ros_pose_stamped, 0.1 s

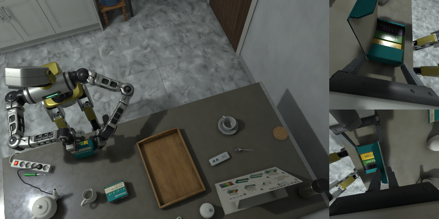R 442 26 181, 8 -1 -100, 99 -11 8, 18. L 409 119 62, -8 -64 -77, -99 12 0, 100. Base. Camera 1165 413 1784, -42 13 -90, 37 93 -4
right_pose: {position: {x: 0.4416, y: 0.0259, z: 0.1815}, orientation: {x: 0.745, y: 0.665, z: 0.028, w: 0.029}}
right_gripper: {position: 0.0183}
left_pose: {position: {x: 0.4085, y: 0.1194, z: 0.0625}, orientation: {x: 0.623, y: -0.704, z: 0.225, w: 0.255}}
left_gripper: {position: 0.0996}
base: {forward: 0.0000, left: 0.0000, turn_left: 0.000}

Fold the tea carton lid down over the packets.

right_pose: {position: {x: 0.4408, y: 0.0253, z: 0.1715}, orientation: {x: 0.746, y: 0.665, z: 0.028, w: 0.030}}
left_pose: {position: {x: 0.4087, y: 0.1194, z: 0.0625}, orientation: {x: 0.623, y: -0.704, z: 0.226, w: 0.255}}
left_gripper: {position: 0.0960}
base: {forward: -0.0002, left: 0.0000, turn_left: 0.000}
